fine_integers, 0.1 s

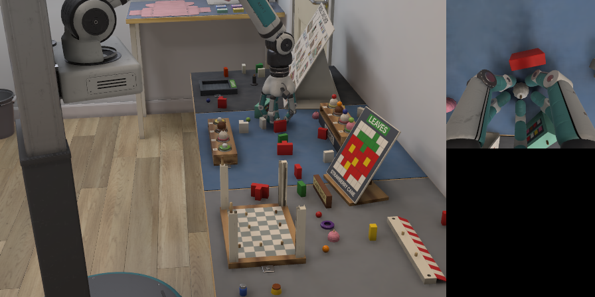R 630 82 18, 0 0 -100, -41 91 0, 35, tips 0 -25 147, 24 -8 147, 15 21 146, -15 21 147, -24 -8 146. Base. Camera -121 -1567 756, 29 86 -42, 94 -33 -3
63016,8224,1789,6536,-30691,13,3492,0,-2521,14654,2440,-839,14670,1503,2068,14643,-1524,2058,14673,-2423,-752,14642,0,0,0

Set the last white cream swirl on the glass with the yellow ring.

63072,8229,1577,6542,-30723,16,3520,0,-2532,14654,2486,-844,14638,1488,2064,14647,-1518,2060,14640,-2416,-739,14634,-1,-10,0
